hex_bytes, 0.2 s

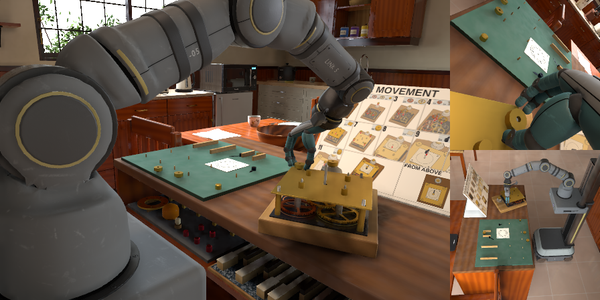R 175 226 729, 0 100 0, -55 0 84, 31, tips 13 18 104, 20 61 105, 5 61 105. Base. Camera 323, 0 26 97, 100 -1 0

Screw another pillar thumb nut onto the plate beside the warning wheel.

8008008008008008009CE800800800800800800800800800800800800
